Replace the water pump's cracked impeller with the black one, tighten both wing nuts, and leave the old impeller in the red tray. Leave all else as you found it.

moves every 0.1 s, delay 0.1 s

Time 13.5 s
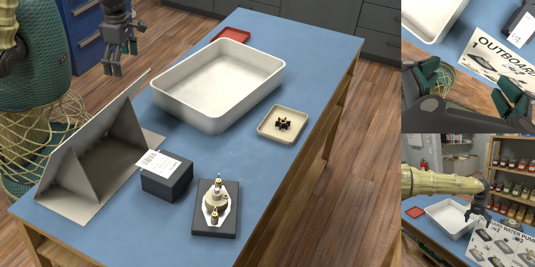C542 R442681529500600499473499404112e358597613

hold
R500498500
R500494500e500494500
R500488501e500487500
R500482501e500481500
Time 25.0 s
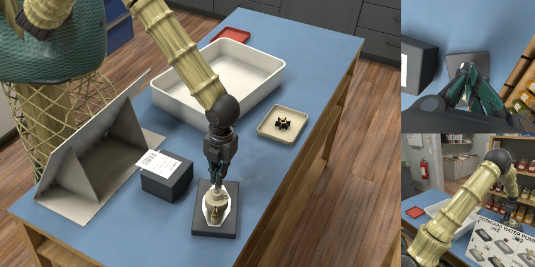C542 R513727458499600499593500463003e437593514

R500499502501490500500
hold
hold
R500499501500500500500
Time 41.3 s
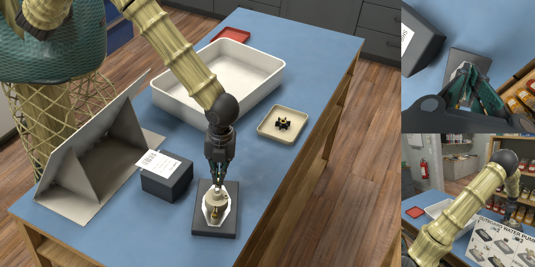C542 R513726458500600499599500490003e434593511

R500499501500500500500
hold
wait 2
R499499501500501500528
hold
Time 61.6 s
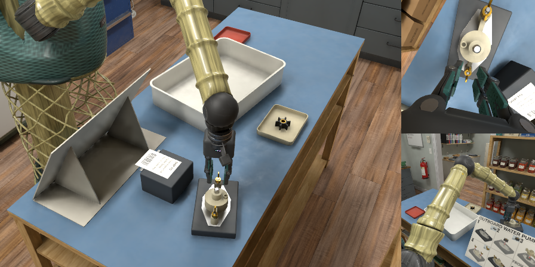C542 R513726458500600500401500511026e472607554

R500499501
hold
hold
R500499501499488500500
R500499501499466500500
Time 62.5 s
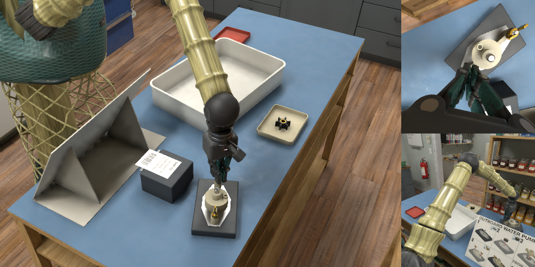C542 R513726458500600500414499449003e466601547

R500498502500444499500
R500498502500444499500
R500498502501444499500e473489471
R500498502501443499500
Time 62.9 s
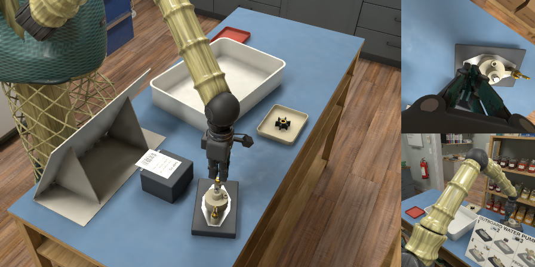C542 R513726458499600499479499402003e456595536

R500497502501444499500
R500497502501444499500
R500497502501444499500e472497469
R500497502501444499500
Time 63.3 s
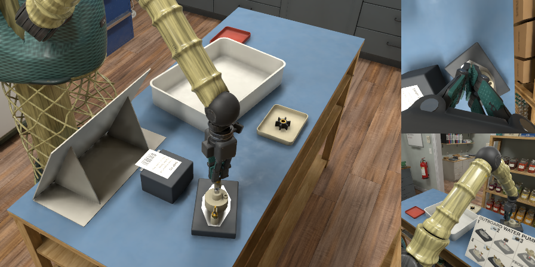C542 R513725458499600499558500419003e445592524

R500497502501444499500
R500496502501444499500
R500496502501456499500
R500496502501479499500
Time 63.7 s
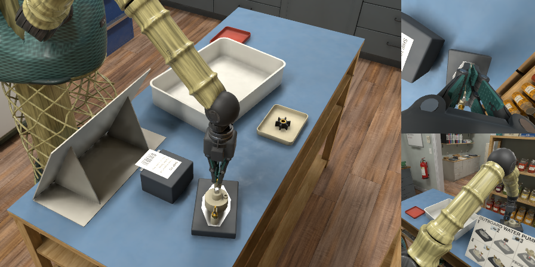C542 R513725458499600499599500489003e433593511

R500498502501494500500
hold
R500500501
R500497501e501498502
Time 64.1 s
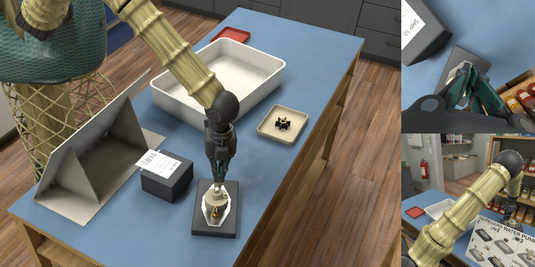C542 R513724459500600499600501509003e430593508

R500492501e499495504
R500487501
R499484502
R501483504500508500500
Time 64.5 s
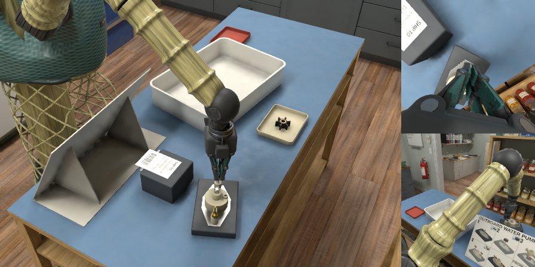C542 R513722459500600500600500508003e429592508

R506482508500521500500
R513486515500532501500
R519495523500538501500
R522504528500541500500
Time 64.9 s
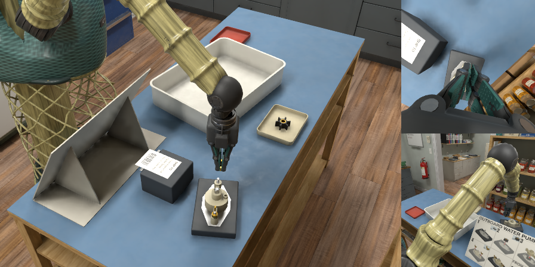C542 R516715462500600500598500481003e432588515

R522510527499542500500e537503541
R519515524500543500500e538508539
R517521521500542500500
R513528516500542500500
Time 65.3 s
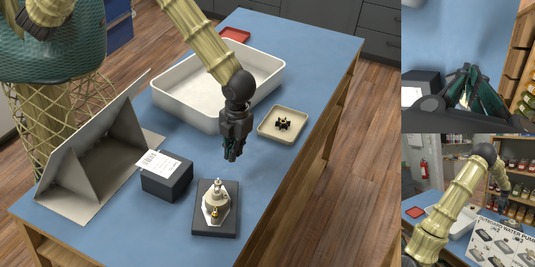C542 R525719473500600500568500427003e448589532

R508533510500542500500
R505534506500539500500
R502533503500536500500
R501527502499526500500
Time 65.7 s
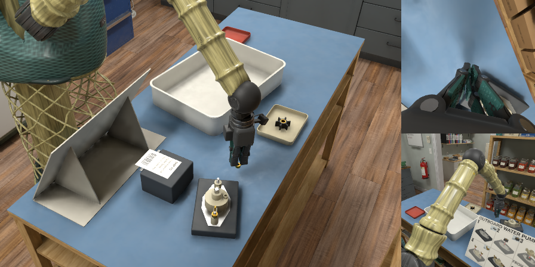C542 R529733478500600500513500401003e461598542

R500518501499512500500
R499509500
R499503500
hold
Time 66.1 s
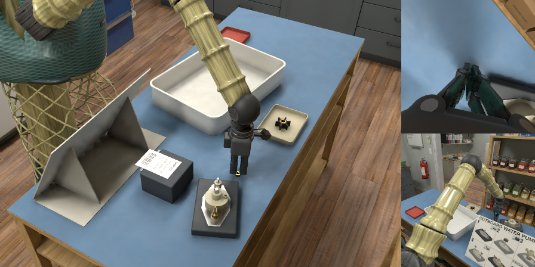C542 R529741478500600500489499401003e466603544

hold
R500500500
hold
hold
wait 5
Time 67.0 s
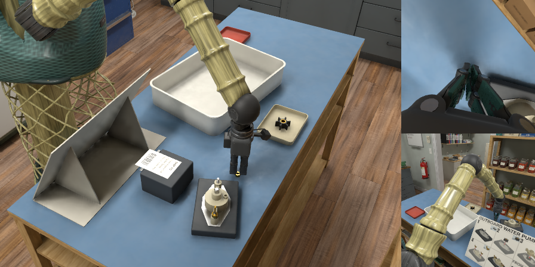C542 R529741478500600500490499401003e466603544

R500500500500500500534
hold
hold
R500499501
hold
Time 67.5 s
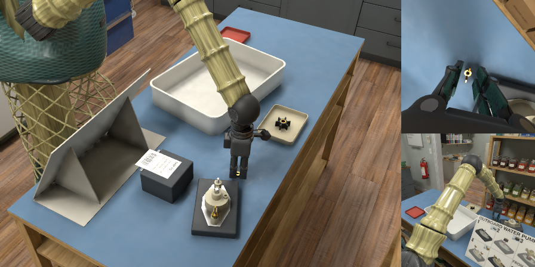C542 R529741478500600500490500401040e466604543

hold
R500497500
R500488501500502500500
R499475500500506500500
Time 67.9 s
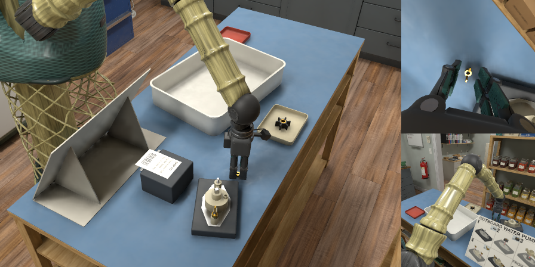C542 R529741478500600500490500401040e466603544

R498459498500518500500
R496450493500529500500
R493454483500532500500
R489464471500532500500e499496506
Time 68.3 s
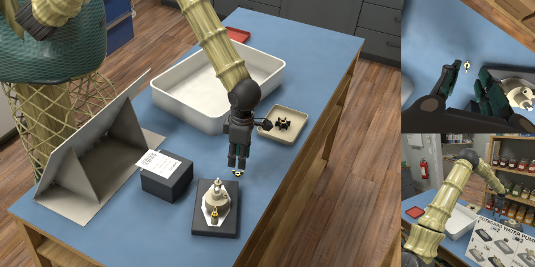C542 R529726477500600499466500406040e463596549

R484480457501534501500e502507493
R480491447501537501500e505516483
R477498443500538500500
R477500443500537500500
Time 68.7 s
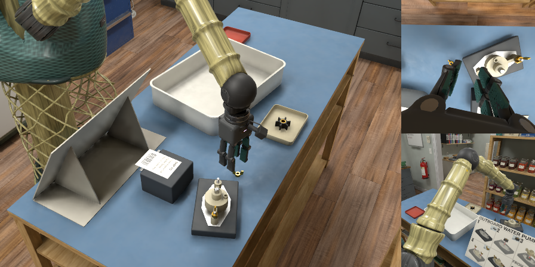C542 R522715460500600500424500435040e464598547

R478501445500537501500
R480503448499535501500
R484510459499529500500
R489514473499522500500e505522485
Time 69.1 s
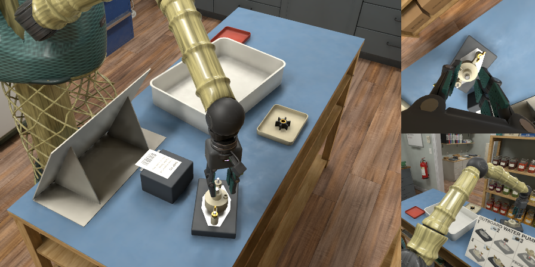C542 R513715436499600500401500485040e465608534

R494510488499512500500
R499504498499504500500
R500500502
hold
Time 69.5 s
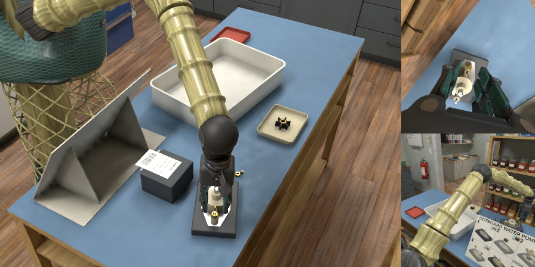C542 R510720429500600500400500506040e466614530

R500500501500500500500
hold
R500501500500501500494
R500505500500503500500
